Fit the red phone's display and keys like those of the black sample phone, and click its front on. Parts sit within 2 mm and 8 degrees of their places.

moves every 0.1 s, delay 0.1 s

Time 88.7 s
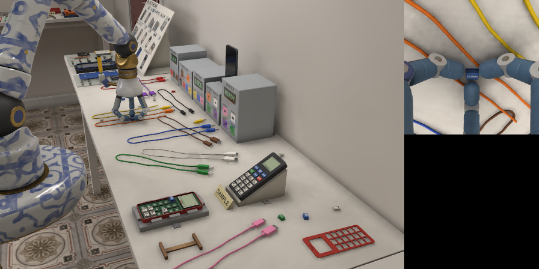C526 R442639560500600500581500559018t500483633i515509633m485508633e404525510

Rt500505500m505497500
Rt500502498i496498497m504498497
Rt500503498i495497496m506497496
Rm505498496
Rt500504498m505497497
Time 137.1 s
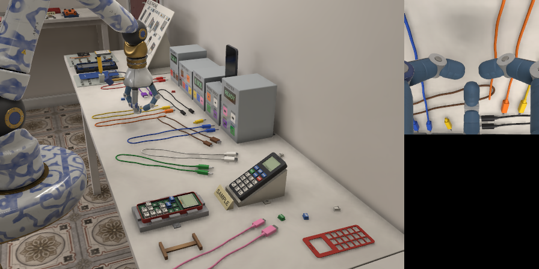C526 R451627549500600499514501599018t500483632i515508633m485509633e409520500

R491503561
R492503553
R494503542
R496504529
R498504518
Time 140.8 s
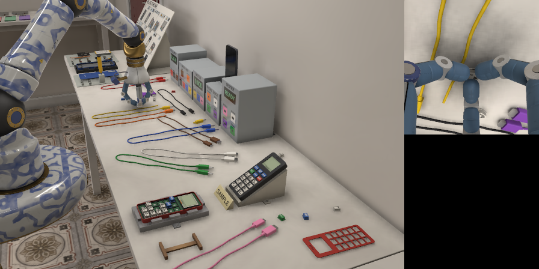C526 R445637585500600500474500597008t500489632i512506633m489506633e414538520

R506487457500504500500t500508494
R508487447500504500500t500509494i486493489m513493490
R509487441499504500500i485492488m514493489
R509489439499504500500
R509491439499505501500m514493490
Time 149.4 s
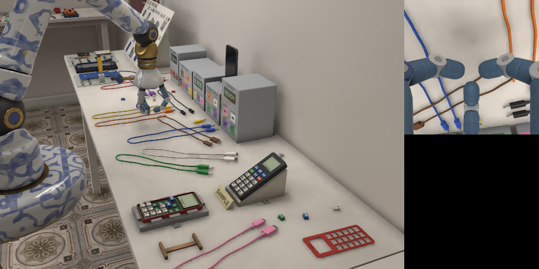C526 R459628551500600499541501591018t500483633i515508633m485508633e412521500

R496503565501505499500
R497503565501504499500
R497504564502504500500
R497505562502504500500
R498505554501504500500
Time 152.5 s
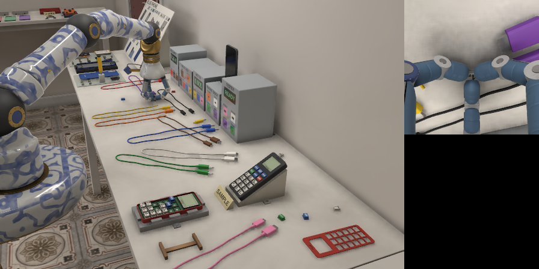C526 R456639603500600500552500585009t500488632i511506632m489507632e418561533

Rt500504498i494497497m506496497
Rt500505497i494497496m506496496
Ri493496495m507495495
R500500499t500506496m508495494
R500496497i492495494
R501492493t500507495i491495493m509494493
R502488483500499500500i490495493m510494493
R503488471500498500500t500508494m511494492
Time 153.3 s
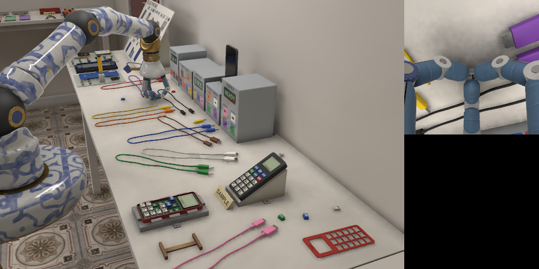C526 R456637601500600500552500585009t500488632i510506632m489506632e417559532

R504487457500497500500i489494492m511493491e493455476
R506487446500496501500t500509494m512493491e493454470
R507487440500496500500i488493490m513492490
R507489438499496500500t500510493i487493490
R506491438499495500500m514492489
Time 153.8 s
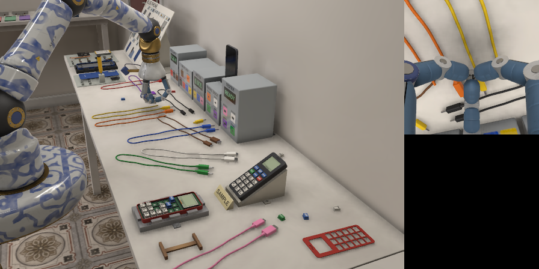C526 R459631579500600501548499588008t500488632i510506632m489506632e414537518

R507493437499495501500t500511492i486492489m514491488
R507494438499496501500
R507495439498496500500t500512491i485491488m516491487
R507496438498496500500i484491487m516490486
R507497438499496500500
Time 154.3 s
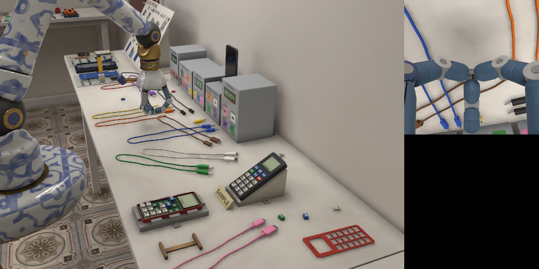C526 R462628544500600501539499592008t500488632i510506632m489506632e413521499

R507498438499496501500
R507499438499496501500
R507499438499496500500i485492488m516491487
R507499438499496500500
R506499439499495500500m515491487
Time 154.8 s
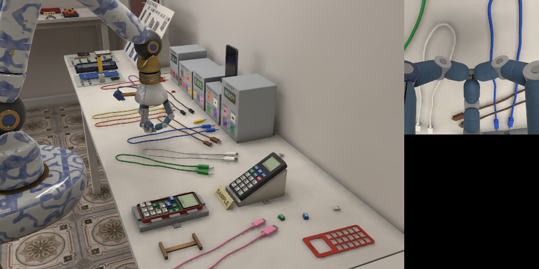C526 R465627511500600501533499595008t500488632i510506632m489506632e411514483

R507500438499495500500
R507500438499496500500
R507500438499496501500
R506500439499496501500
R506500438499496500500
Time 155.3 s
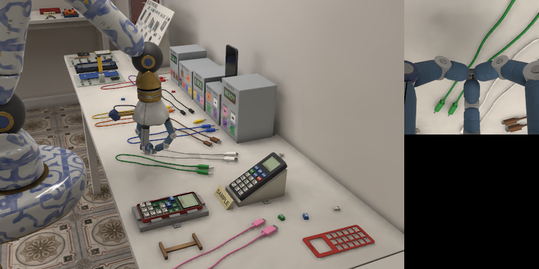C526 R469627480500600501525499597008t500488632i510506632m489506632e409511471

R506501438499496500500
R507501438499496500500e510502491
R507501440499496500500
R506502445499496500500
R505503455498497500500
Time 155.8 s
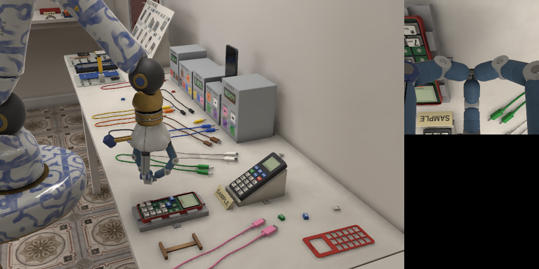C526 R472628448500600501517499598008t500488632i510506632m489506632e413511464

R504504467498498500500
R502505479499498500500
R501505488i486492489
R501504495
R501504498
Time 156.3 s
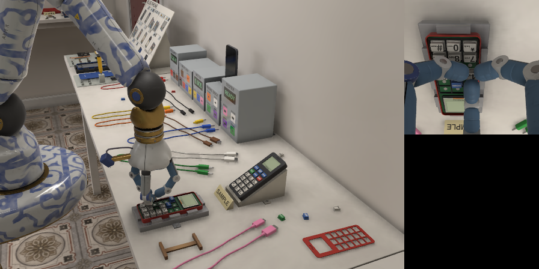C526 R473630435500600500514500599008t500488632i510506632m489506632e419513460

hold
R500501500
hold
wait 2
R500502500
R500504501
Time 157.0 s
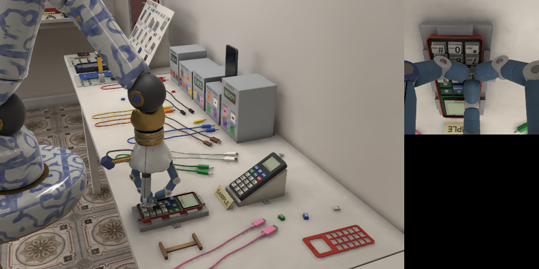C526 R473631434500600500514500599008t500488632i510506632m489506632e420514460

R500504501
R500503500
hold
R500501500
hold
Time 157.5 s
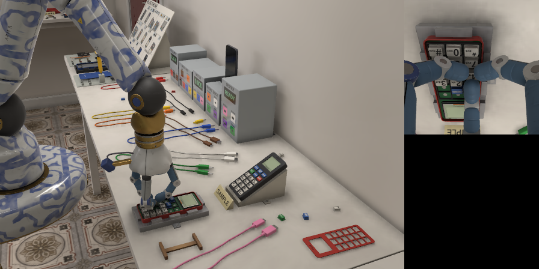C526 R473633435500600500514500599008t500488632i510506632m489506632e421514460

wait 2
Rt500506496i493496495m508495494
Rt500501500i499500500m501500500
Rt500499500i501500500m499500500
Rt500498500i502501500m498501500
Rt500497500i503501500m497502500
Rt500496500i504502500m497502500
Ri503502500
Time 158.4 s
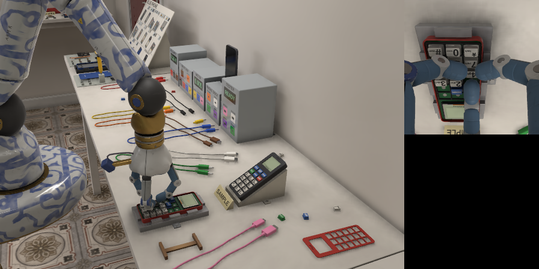C526 R473633435500600500514500599013t500486633i512507633m487507633e421514460

hold
hold
Rm499500500
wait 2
R498495504
R497490511
R493490526
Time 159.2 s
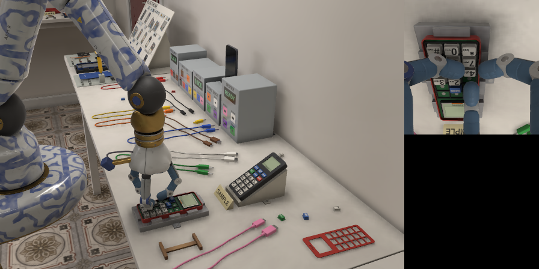C526 R473632436500600500514500599018t500483633i515508633m485508633e420514460

R489493541500501500500
R486494553
R485495561
R484496563
R483497564501500500500
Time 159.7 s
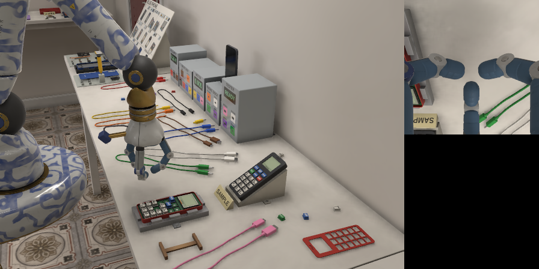C526 R467628460500600499515501599018t500483633i515508633m485508633e409510465

R482498564
R483498563
R483499564
R483499564
R484499563501501500500
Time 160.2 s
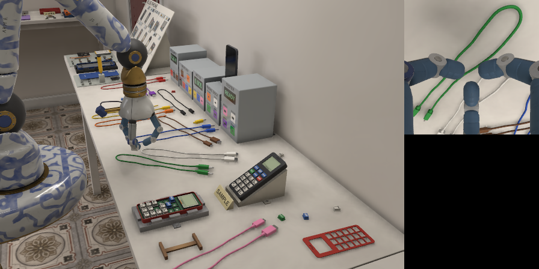C526 R457628493500600499515501599018t500483633i515508633m485508633e403509470

R484499564
R483500564
R483501564
R483501564
R483500565e503511532
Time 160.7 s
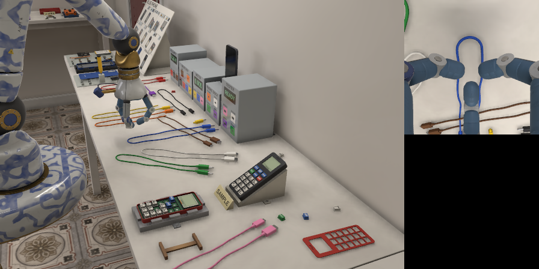C526 R449627526501600499516501599018t500483633i515508633m485508633e405512481

R484500564e502513534
R484501564502501500500e502515535
R484502564
R483501564
R483502564
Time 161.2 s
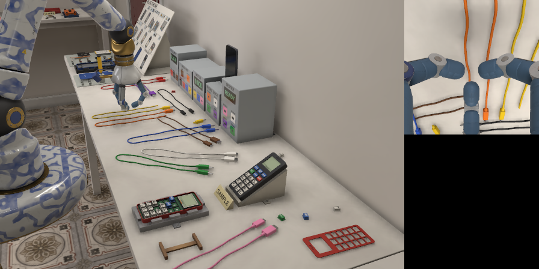C526 R440627559500600499517501599018t500483633i515508633m485508633e406519499

R484502563
R484503564
R484503563
R485503556
R488503546501501500500
